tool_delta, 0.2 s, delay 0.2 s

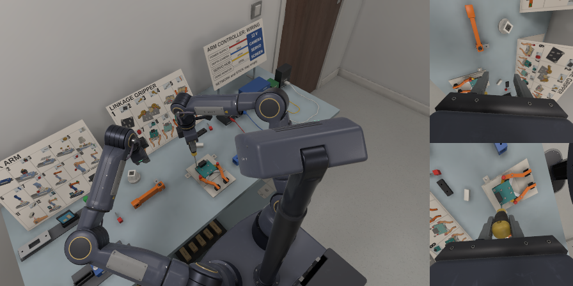R -144 813 681, 3 100 0, 30 0 -95, 33. L -321 752 599, -2 90 43, -48 -39 79, 55. Base. Camera 1007, -5 76 65, 100 6 0

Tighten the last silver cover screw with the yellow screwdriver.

R500500496500499480467 L500500500
